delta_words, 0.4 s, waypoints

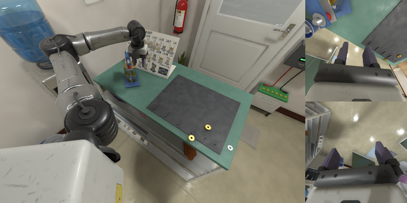R 357 375 -369, 0 100 0, 12 0 -99, 94. L -77 428 608, 0 100 0, 98 0 -22, 41. Base. Head 83 53. Camera 674, 0 80 61, 100 0 0

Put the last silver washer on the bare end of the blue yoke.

R right 0 L right 111 down 15 near 92 ccw 12 E500500
